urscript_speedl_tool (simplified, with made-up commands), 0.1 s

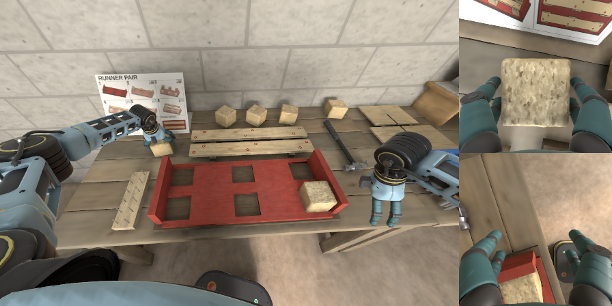R 434 471 209, 33 94 -9, -24 0 -97, 102, tips 19 -59 131, 19 59 131, -19 59 132, -19 -59 131. L -328 572 555, -9 94 33, 97 1 24, 106, tips 19 61 131, 19 -61 131, -19 -61 131, -19 61 131. Base. Head 14 49. Camera 596, 0 76 65, 100 0 0

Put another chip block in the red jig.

right: speedl(in_tool([0.000, 0.000, 0.000, 0.00, 0.00, 0.00]), a=5)
right: rq_move(22)
right: set_thumb([0.000, 0.000, 0.000])
right: set_index([0.000, 0.000, 0.000])
right: set_middle([0.000, 0.000, 0.000])
right: set_ring([0.000, 0.000, 0.000])
left: speedl(in_tool([0.000, 0.000, 0.000, 0.00, 0.00, 0.00]), a=5)
left: rq_move(30)
left: set_thumb([0.000, -0.021, 0.000])
left: set_index([0.000, 0.022, 0.001])
left: set_middle([0.000, 0.022, 0.001])
left: set_ring([0.000, -0.022, 0.001])
set_base([0.000, 0.000, 0.00])
set_head([0.00, 0.00])
